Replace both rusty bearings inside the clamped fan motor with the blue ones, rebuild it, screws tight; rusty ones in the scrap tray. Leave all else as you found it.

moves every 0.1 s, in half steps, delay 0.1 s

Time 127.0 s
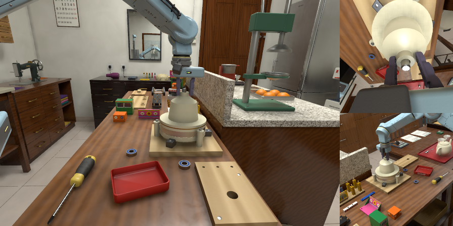C518 R511534406500600500600500504035e447452367

hold
hold
hold
hold
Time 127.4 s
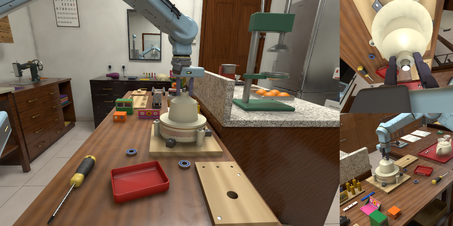C518 R511534406500600500600500504031e447452367

R500502500500500500490
hold
hold
R500476500
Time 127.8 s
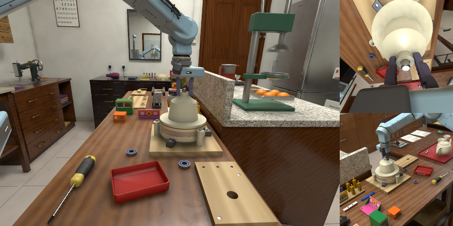C518 R511534406500600500600500504031e447452367

R500448500
R500428500
R500424500
R500422500
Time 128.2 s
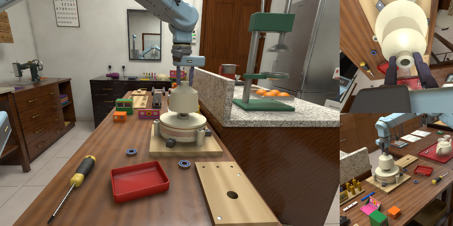C518 R511523406500600500600500504031e445448366

R500424500
R501430502
R498442504
R483458517
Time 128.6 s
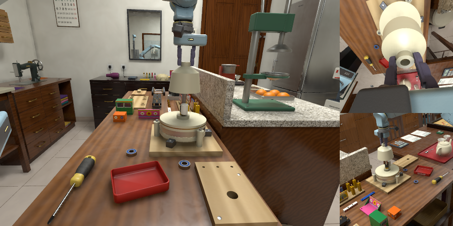C518 R511507406500600500600500504031e442444365

R464470532
R444482551
R429496565
R423518570
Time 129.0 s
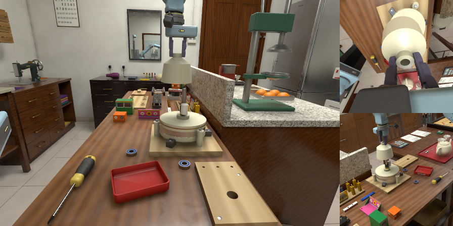C518 R502502414500600500600500504031e437440368

R422536569
R427550565
R434562561
R440572556
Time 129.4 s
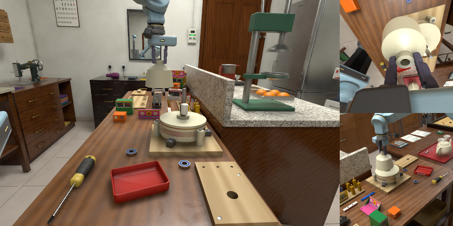C518 R484512431500600500600500504031e429437376

R444580551
R449586544
R455588539
R461594534
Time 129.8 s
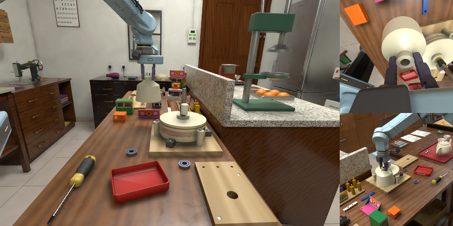C518 R474528440500600500600500504031e428440382

R466598531
R478592520
R486584514
R492566506
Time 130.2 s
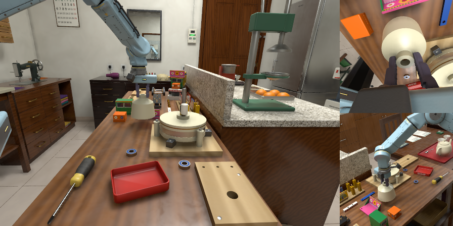C518 R468551446500600500600500504031e430451392

R497548503
R500528500
R502518499
hold
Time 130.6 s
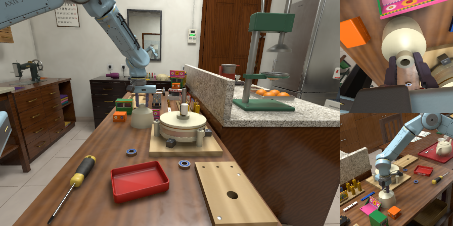C518 R467557446500600500600500504031e431455394

hold
R499506498
R500502500498500501510
hold
hold
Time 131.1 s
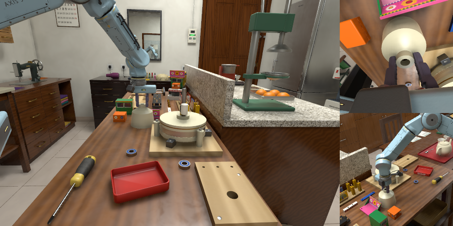C518 R467557446500600500600500504031e431455394

hold
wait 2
R497498500
R494494499
R496484501
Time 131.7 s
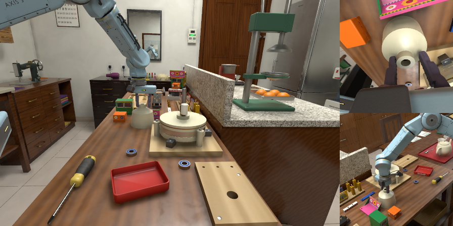C518 R467557446500600500600500504041e431455394

R498474501
R500470500
R503470497
R516472487496498498500
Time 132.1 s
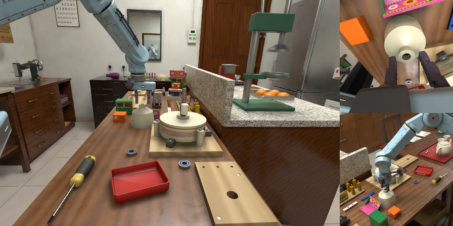C518 R467553446500600500600500504041e430452393

R534472475489496499500
R556470457482494500500
R574468442473490499497
R583468435466488497500
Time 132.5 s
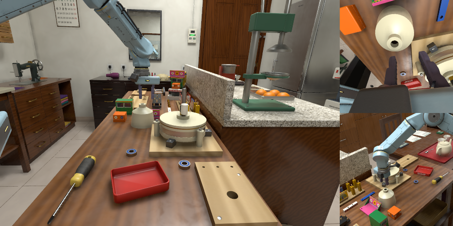C518 R476545439501599489600500508041e432452391

R585470433462488495500
R587468432459488494500
R585472433462488495500
R580476437468488495500
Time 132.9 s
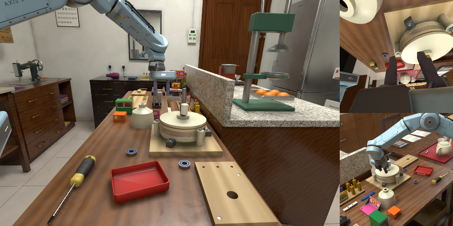C518 R494538425507592463599500517038e436461394

R570480446475492495500
R556486455481494495500
R539498466487496497500
R523512474
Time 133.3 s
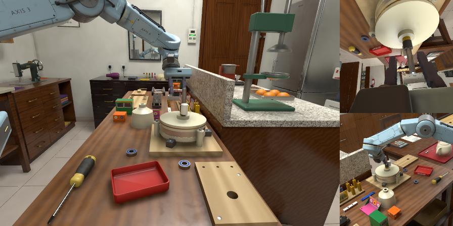C518 R508535414512585448597500522038e440468394

R509520482
R501514492
R500506497
hold
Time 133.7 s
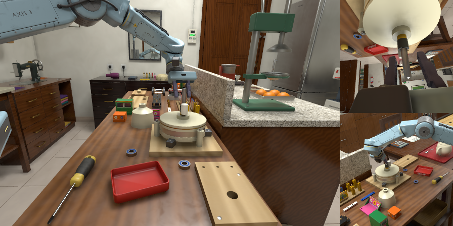C518 R510538410512584447597500523038e441468393

hold
R501516489
R505534478
R509546470
R509546472500500500491
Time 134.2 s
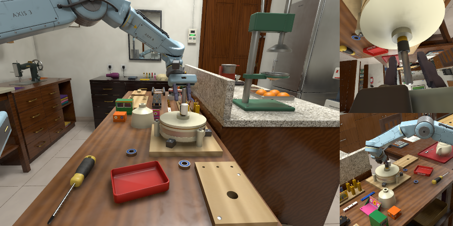C518 R510541408512584447597500523038e442469392

R507530484
R506510495
hold
hold
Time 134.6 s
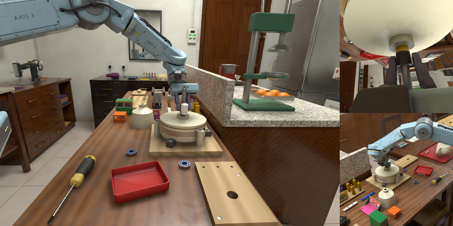C518 R512548404512584447597500523029e444471391

R501500502500500500471
hold
hold
R500500500
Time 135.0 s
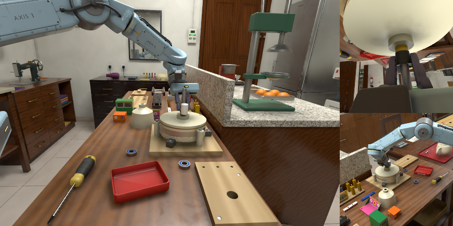C518 R512548404512584447597500523025e444471391

hold
hold
R500492500
R500482500
R500474500
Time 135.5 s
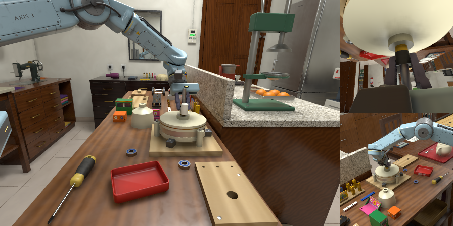C518 R512548404512584447597501523024e444471391

R500470500
hold
R500484503
hold
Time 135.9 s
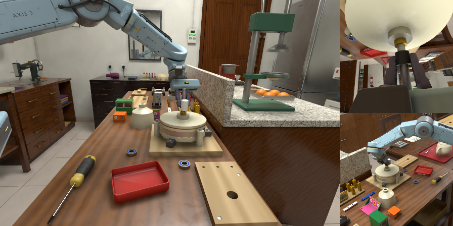C518 R512544404512584447597501523024e443469390

hold
R500476500
R500456500
R498444501
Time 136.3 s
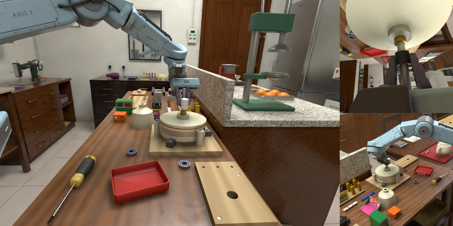C518 R512542404512584447597501523024e443468390

R498442501
R501440502
R500440503500500497500
R498446501
